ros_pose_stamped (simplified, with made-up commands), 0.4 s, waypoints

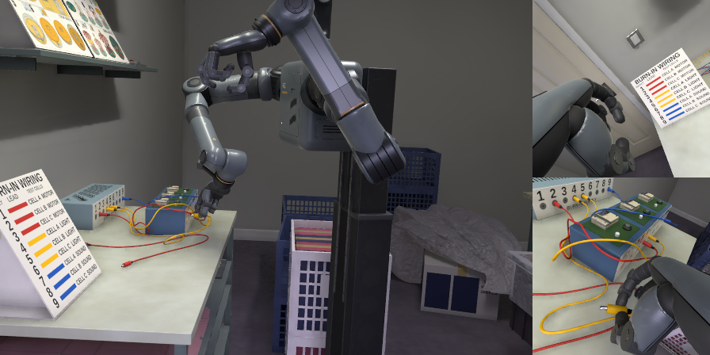R 368 -123 905, 36 11 -93, 2 -99 -11, 0, tips 17 33 107, 25 54 109, 6 45 63, -14 43 56. L 392 440 1298, 20 -2 -98, -97 11 -20, 10, tips 18 -28 107, 26 -65 109, 6 -44 75, -13 -40 67. Base. Camera 550 1567 1307, -22 -96 -16, -98 22 4
right_pose: {position: {x: 0.3679, y: -0.1231, z: 0.9053}, orientation: {x: -0.982, y: 0.003, z: -0.182, w: 0.057}}
right_gripper: {position: 0.0000}
right_thumb: {thumb_x: 0.0169, thumb_y: 0.0334, thumb_z: 0.1073}
right_index: {index_x: 0.0246, index_y: 0.0543, index_z: 0.1090}
right_middle: {middle_x: 0.0056, middle_y: 0.0447, middle_z: 0.0634}
right_ring: {ring_x: -0.0136, ring_y: 0.0431, ring_z: 0.0562}
left_pose: {position: {x: 0.3923, y: 0.4404, z: 1.2976}, orientation: {x: -0.662, y: 0.743, z: -0.075, w: 0.066}}
left_gripper: {position: 0.0101}
left_thumb: {thumb_x: 0.0176, thumb_y: -0.0277, thumb_z: 0.1073}
left_index: {index_x: 0.0256, index_y: -0.0648, index_z: 0.1087}
left_middle: {middle_x: 0.0056, middle_y: -0.0439, middle_z: 0.0746}
left_ring: {ring_x: -0.0131, ring_y: -0.0397, ring_z: 0.0669}
base: {forward: 0.0000, left: 0.0000, turn_left: 0.000}

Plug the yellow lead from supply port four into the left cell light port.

right_pose: {position: {x: 0.3263, y: -0.2201, z: 0.8842}, orientation: {x: -0.965, y: 0.181, z: -0.183, w: 0.043}}
right_thumb: {thumb_x: 0.0195, thumb_y: 0.0404, thumb_z: 0.1041}
right_index: {index_x: 0.0236, index_y: 0.0484, index_z: 0.1060}
right_middle: {middle_x: 0.0056, middle_y: 0.0451, middle_z: 0.0640}
right_ring: {ring_x: -0.0134, ring_y: 0.0426, ring_z: 0.0563}
left_pose: {position: {x: 0.3924, y: 0.4403, z: 1.2976}, orientation: {x: -0.662, y: 0.742, z: -0.075, w: 0.066}}
left_gripper: {position: 0.0103}
left_thumb: {thumb_x: 0.0173, thumb_y: -0.0281, thumb_z: 0.1067}
left_index: {index_x: 0.0255, index_y: -0.0653, index_z: 0.1083}
left_middle: {middle_x: 0.0056, middle_y: -0.0439, middle_z: 0.0745}
left_ring: {ring_x: -0.0134, ring_y: -0.0405, ring_z: 0.0664}
